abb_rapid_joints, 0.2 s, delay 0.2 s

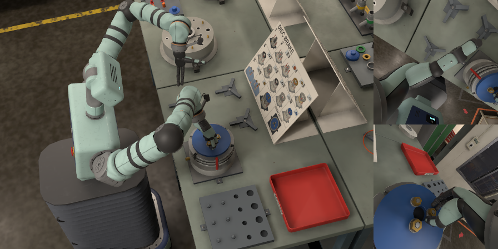R joints 146 50 -117 114 -110 110 -72, 459 -151 1029, 0 0 -100, 37 -93 0, 25, tips 13 20 104, 18 58 105, 4 58 105. L joints 113 78 -74 109 -71 100 -69, 419 113 1112, -21 -89 -41, 9 -44 89, 71, tips 101 -4 42, 19 -89 104, 4 -85 108. Torso joints 181. Base. Camera 246 -1158 2545, 8 59 -80, 97 -23 -7
T_ROB_R: MoveAbsJ [145.8,50.0,-116.8,113.9,-109.5,110.3,-71.6], vmax, fine, tool0;
T_ROB_R: g_MoveTo 25.2;
T_ROB_R: Set_thumb [12.9,20.4,104.4];
T_ROB_R: Set_index [18.1,58.2,105.3];
T_ROB_R: Set_middle [3.6,58.2,105.3];
T_ROB_L: MoveAbsJ [113.0,78.2,-73.9,108.5,-71.2,99.9,-69.2], vmax, fine, tool0;
T_ROB_L: g_MoveTo 71.2;
T_ROB_L: Set_thumb [100.8,-3.6,42.3];
T_ROB_L: Set_index [19.2,-89.4,104.0];
T_ROB_L: Set_middle [3.9,-85.4,107.8];
Set_torso [180.6];
Set_base [0.0,0.0,0.0];

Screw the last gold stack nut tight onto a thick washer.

T_ROB_R: MoveAbsJ [146.2,66.1,-115.3,130.1,-121.0,85.4,-96.2], vmax, fine, tool0;
T_ROB_R: g_MoveTo 25.8;
T_ROB_R: Set_thumb [13.0,20.3,104.4];
T_ROB_R: Set_index [18.1,58.1,105.3];
T_ROB_R: Set_middle [3.6,57.9,105.8];
T_ROB_L: MoveAbsJ [113.0,78.1,-73.9,108.5,-71.3,99.9,-69.2], vmax, fine, tool0;
T_ROB_L: g_MoveTo 71.5;
T_ROB_L: Set_thumb [101.0,-3.7,42.1];
T_ROB_L: Set_index [19.1,-89.9,104.0];
T_ROB_L: Set_middle [3.8,-86.2,107.1];
Set_base [-0.1,0.0,0.0];
